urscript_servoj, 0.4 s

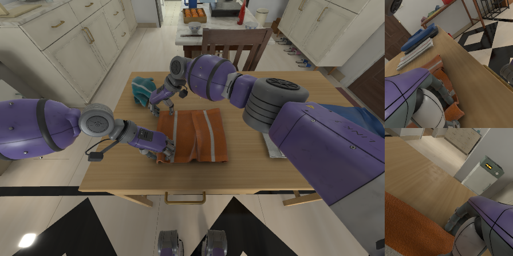R joints 105 0 -84 47 101 -59 -53, 575 126 775, 0 -3 -100, -2 100 -3, 43, tips 15 17 124, 21 75 125, 4 76 125, -13 75 122. L joints 105 63 -100 123 95 -40 -40, 373 113 775, 0 -4 -100, -3 100 -4, 30, tips 16 -27 123, 21 -71 125, 5 -74 125, -13 -72 121. Torso joints 345. Base. Head 0 54. Camera 181 0 1214, 58 0 -81, 0 -100 0
servoj([1.8305, -0.0059, -1.4651, 0.8155, 1.7624, -1.0261, -0.9323]) # right
rq_move(140) # right
set_thumb([0.015, 0.017, 0.124]) # right
set_index([0.021, 0.075, 0.125]) # right
set_middle([0.004, 0.076, 0.125]) # right
set_ring([-0.013, 0.075, 0.122]) # right
servoj([1.8358, 1.1044, -1.7383, 2.1443, 1.6502, -0.6966, -0.6944]) # left
rq_move(174) # left
set_thumb([0.016, -0.027, 0.123]) # left
set_index([0.021, -0.071, 0.125]) # left
set_middle([0.005, -0.074, 0.125]) # left
set_ring([-0.013, -0.072, 0.121]) # left
set_torso([0.345])
set_base([0.000, 0.000, 0.0000])
set_head([-0.0004, 0.9507])

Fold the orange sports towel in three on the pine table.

servoj([1.8226, -0.0030, -1.4632, 0.8167, 1.7637, -1.0217, -0.9403]) # right
rq_move(255) # right
set_thumb([0.020, 0.063, 0.107]) # right
set_index([0.020, 0.048, 0.118]) # right
set_middle([0.004, 0.059, 0.121]) # right
set_ring([-0.013, 0.067, 0.122]) # right
servoj([1.8279, 1.1024, -1.7418, 2.1369, 1.6497, -0.6914, -0.7020]) # left
rq_move(255) # left
set_thumb([0.017, -0.049, 0.117]) # left
set_index([0.020, -0.054, 0.122]) # left
set_middle([0.005, -0.061, 0.123]) # left
set_ring([-0.013, -0.063, 0.121]) # left
set_base([0.000, 0.000, 0.0001])
